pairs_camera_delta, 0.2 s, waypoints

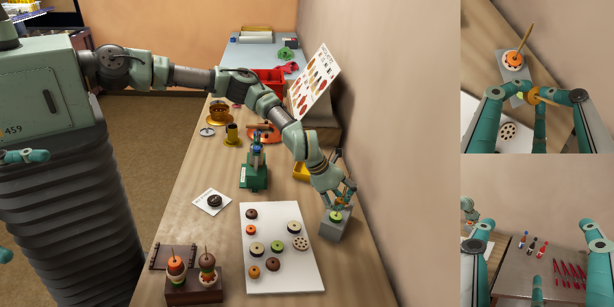R -298 58 377, 98 15 -12, -19 67 -72, 142, tips 0 -82 147, 71 41 147, -71 41 147. L 332 140 874, 59 68 45, 78 -33 -53, 21, tips 0 12 142, 22 -5 145, -20 -5 145. Base. Camera 764, -2 -82 -57

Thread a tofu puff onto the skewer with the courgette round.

R: position x=+1 y=+0 z=+0 rotation rx=+0.0 ry=+0.1 rz=-0.1 | L: position x=+7 y=+26 z=+14 rotation rx=+0.4 ry=-0.2 rz=+0.2 grip=-15 thumb thumb_x=+0 thumb_y=-1 thumb_z=+0 index index_x=-16 index_y=+2 index_z=-6 middle middle_x=+14 middle_y=+1 middle_z=-5 | base forward=+0 left=+0 turn_left=+0.0
